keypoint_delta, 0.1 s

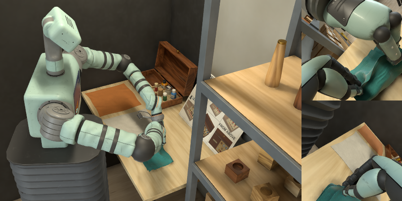R -31 1154 1197, 0 100 0, -45 0 89, 0, tips 9 31 105, 17 39 105, 3 42 106. L 50 1154 1232, 0 100 -1, -44 1 90, 0, tips 13 -29 105, 18 -40 105, 4 -42 105. Base. Camera 1218, 0 59 81, 100 0 0

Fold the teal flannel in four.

R492515514501501501501501501t507532485i498484491m501489494 L494516514t504469486i498516492m500509494 B500500500
